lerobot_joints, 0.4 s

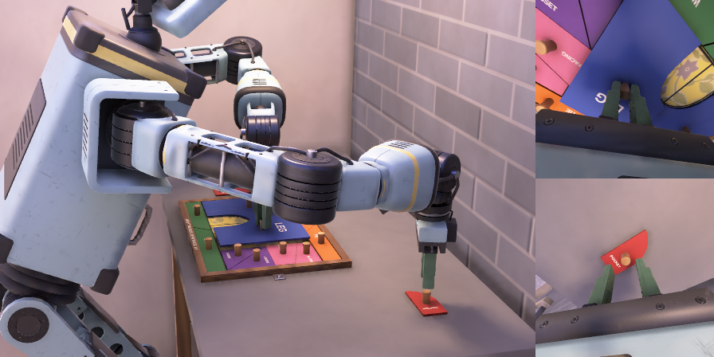R joints 111 58 -91 86 87 -82 -126, 552 -398 60, 1 0 -100, 43 90 1, 34. L joints 122 10 -109 114 -93 72 125, 358 -9 43, 0 0 -100, -36 93 0, 15. Torso joints 401. Base. Camera -120 -1531 696, 29 90 -33, 95 -31 0
{"right_j1.pos": 110.5, "right_j2.pos": 57.6, "right_j3.pos": -91.3, "right_j4.pos": 85.6, "right_j5.pos": 86.8, "right_j6.pos": -82.2, "right_j7.pos": -126.4, "right_grip.pos": 30, "left_j1.pos": 122.1, "left_j2.pos": 9.7, "left_j3.pos": -109.0, "left_j4.pos": 113.7, "left_j5.pos": -93.0, "left_j6.pos": 71.7, "left_j7.pos": 124.8, "left_grip.pos": 13, "t1.pos": 400.7, "forward.pos": 0.0, "left.pos": 0.0, "turn_left.pos": 0.0}

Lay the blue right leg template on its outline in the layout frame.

{"right_j1.pos": 110.5, "right_j2.pos": 57.6, "right_j3.pos": -91.3, "right_j4.pos": 85.6, "right_j5.pos": 86.9, "right_j6.pos": -82.2, "right_j7.pos": -126.4, "right_grip.pos": 30, "left_j1.pos": 121.0, "left_j2.pos": 9.5, "left_j3.pos": -109.7, "left_j4.pos": 113.1, "left_j5.pos": -93.7, "left_j6.pos": 71.1, "left_j7.pos": 124.0, "left_grip.pos": 0, "t1.pos": 400.7, "forward.pos": -0.2, "left.pos": -0.1, "turn_left.pos": 0.0}
